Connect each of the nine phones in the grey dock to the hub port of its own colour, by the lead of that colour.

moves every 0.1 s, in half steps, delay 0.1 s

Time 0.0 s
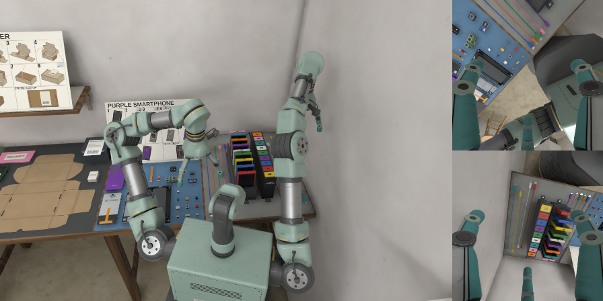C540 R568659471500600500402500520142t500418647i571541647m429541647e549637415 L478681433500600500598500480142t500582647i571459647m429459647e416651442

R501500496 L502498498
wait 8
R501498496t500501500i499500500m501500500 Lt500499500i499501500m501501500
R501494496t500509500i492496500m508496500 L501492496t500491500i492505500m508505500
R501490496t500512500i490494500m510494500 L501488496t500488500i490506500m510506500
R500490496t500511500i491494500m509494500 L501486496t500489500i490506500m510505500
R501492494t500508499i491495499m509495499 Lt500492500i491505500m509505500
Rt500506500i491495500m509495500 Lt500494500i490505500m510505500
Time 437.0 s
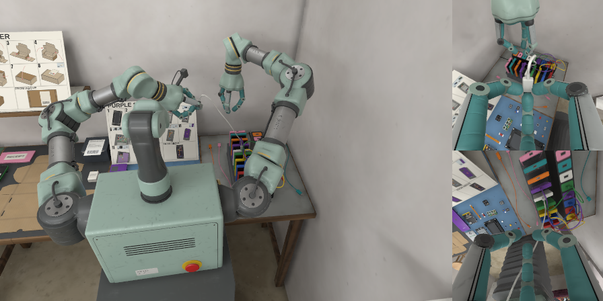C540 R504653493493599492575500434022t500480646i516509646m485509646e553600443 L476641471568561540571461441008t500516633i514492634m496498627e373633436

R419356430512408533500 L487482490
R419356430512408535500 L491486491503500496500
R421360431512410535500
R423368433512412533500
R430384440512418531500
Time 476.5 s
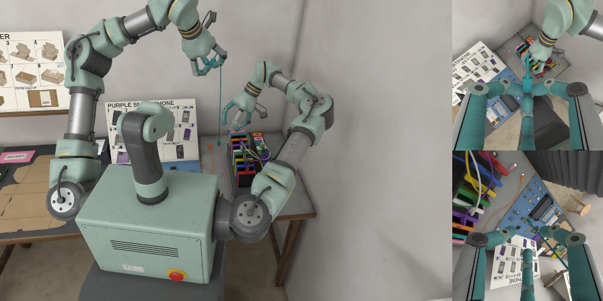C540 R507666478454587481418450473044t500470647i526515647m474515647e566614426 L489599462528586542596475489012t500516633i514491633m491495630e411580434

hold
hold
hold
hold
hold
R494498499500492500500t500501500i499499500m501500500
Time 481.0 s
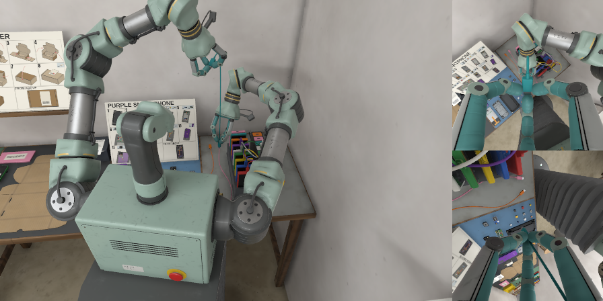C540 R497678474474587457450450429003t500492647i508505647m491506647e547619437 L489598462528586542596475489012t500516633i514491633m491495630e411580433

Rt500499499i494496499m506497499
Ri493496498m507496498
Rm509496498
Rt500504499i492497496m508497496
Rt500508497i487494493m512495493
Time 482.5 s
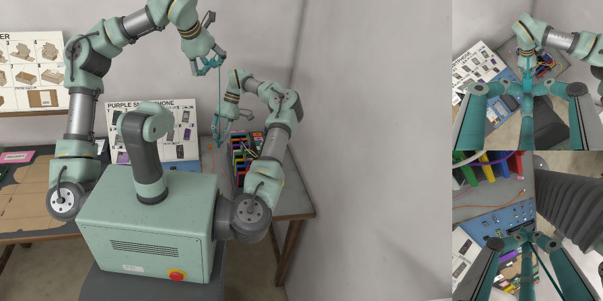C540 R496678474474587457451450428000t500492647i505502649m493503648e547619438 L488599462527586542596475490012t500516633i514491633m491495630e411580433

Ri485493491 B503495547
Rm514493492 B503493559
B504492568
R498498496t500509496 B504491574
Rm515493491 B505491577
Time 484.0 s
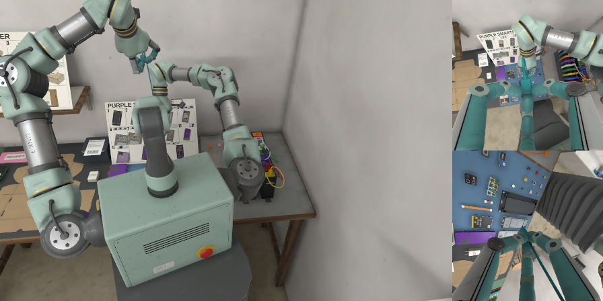C540 R438678480500587450493450414000t500493647i505502649m493503648e500619474 L437598465502586550588475539010t500515632i512490632m493496629e384580402

Lm499500500
Lt500496497i496507496m501501499
Lt500495497m502501499
Lt500497498i498505498m499499501
hold
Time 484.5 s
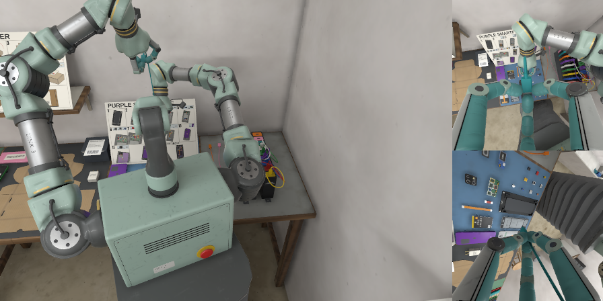C540 R438678480499587450493450414000t500493647i505502649m493503648e500619474 L438599466502586550588475539011t500516632i513490633m493496629e385580402

hold
R504498498 L502500498
R514498502 L508510503502508498500i497506497
R530498512502498500500 L518526512506516497500t500496497i496506496m501501499
R560498527504496500500 L538556528511534493500t500495497i495507495m502501499
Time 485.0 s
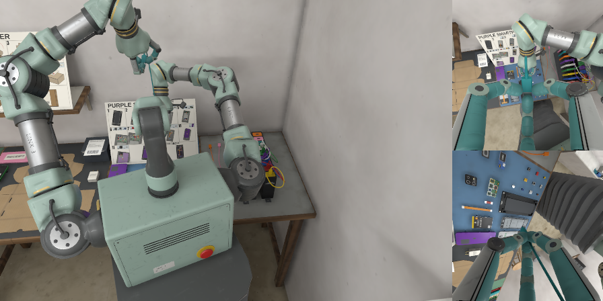C540 R439678481499587450493450414000t500493647i505502649m493503648e500619474 L438599466503586551589474538012t500516632i513491633m491495630e384580402

R588500543508492497500 L556582543517550490500t500496498i498505497m500500501
R612500554510490497500 L570606556521564487500m499500501
R623500561510490497500 L578616561524570485500
R629500564510490497500 L582622562526574483500i497506497
R631500564509488495500 L584624562526576483500t500497498i497505497
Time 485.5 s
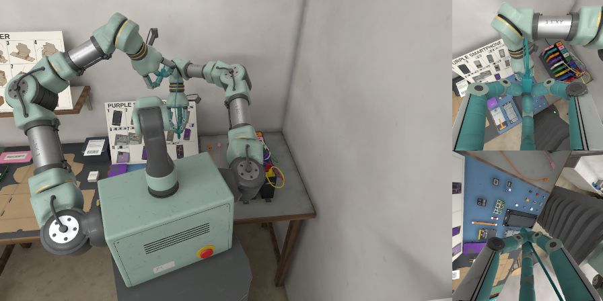C540 R457679491503589454497454411000t500493647i505502649m493503648e510617475 L450617476528579554594466501012t500516632i514491633m491495630e378597413

R631500562509488495500 L585624564526576483500i496506496m501500499e503678568
R631498562509488495500 L582622562524574483500i496505497e517674558
R631500562510490497500e552506497 L572610557522566485500i497505497m500499500e530654547
R631500564510490497500e546510498 L561592549521554487500
R631500562510488497500e544520500 L540562531515538492500
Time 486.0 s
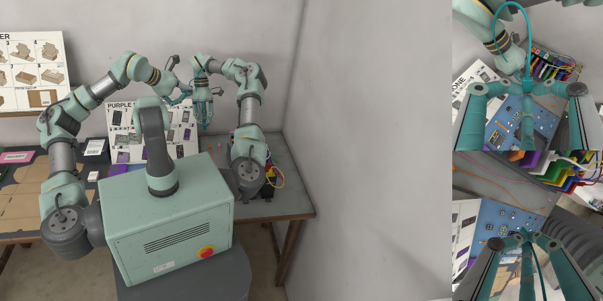C540 R483679504508591460503460408000t500493647i505502649m493503648e523615474 L467640488560567544579460452012t500516633i514491633m492495630e379629426

R631500562511488495500e536520501 L524534515509522495500
R628504558509490495500
R620514555509490495500e523532505 L502502498
R603534548
R583552538506494497500
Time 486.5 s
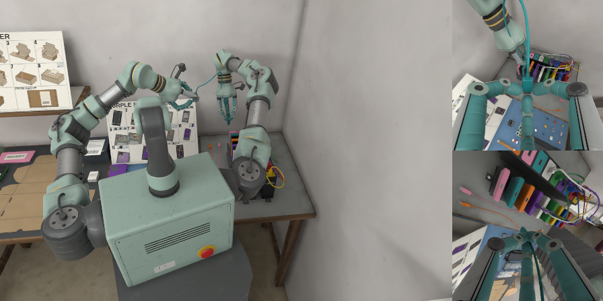C540 R507681517513593467509466407000t500493647i505502649m493503648e533618474 L471646492568563539570461440012t500516633i514491633m492495630e382639428

R558562525
R536558514
R517542506
hold
R500508496
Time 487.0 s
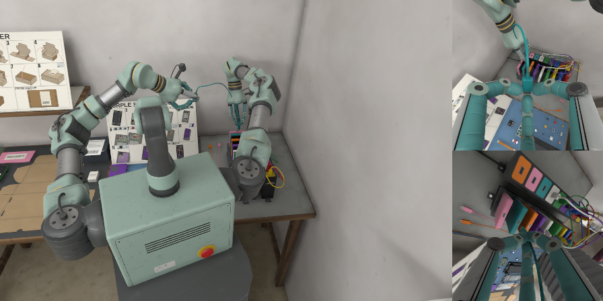C540 R517692522514594468510467406000t500493647i505502649m493503648e535626475 L471646492568563539570461441012t500516633i514491633m492495630e382639428

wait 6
L500498496
hold
hold
R500506496
R500516496502500498500
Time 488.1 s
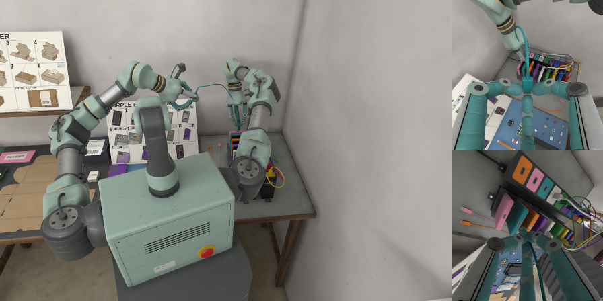C540 R517693522514594469510467406000t500493647i505502649m493503648e535627475 L471646492568563539570461441012t500516633i514491633m492495630e382639428

R500522496 L500496496
R497522494
R497518492
R497516490
R499514492
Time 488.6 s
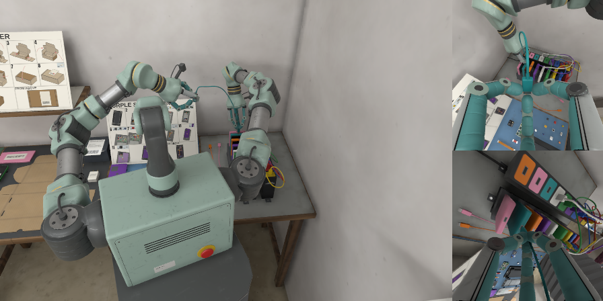C540 R517697522515594469510468406000t500493647i505502649m493503648e536629475 L471646492568563539570461441012t500516633i514491633m492495630e382639428

R499514494
hold
R500512496
Rm515492491 L500500500
hold
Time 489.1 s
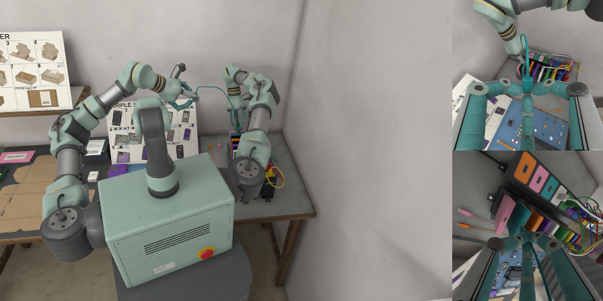C540 R517698522515594469510468406000t500493646i505502649m493504648e536630475 L471646491568562539570461441012t500516633i514491633m492495630e382639429

hold
hold
R502514500
R502518502
R502524502
R502526500
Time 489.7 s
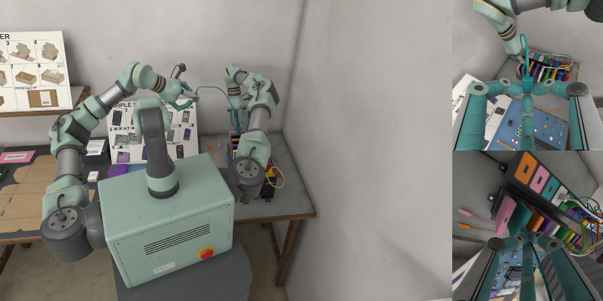C540 R517698522515594469510468406000t500494646i506503649m494504648e535630476 L471646491568563539570461441012t500516633i514491633m492495630e382639429

R502524500
hold
hold
hold
R501516496
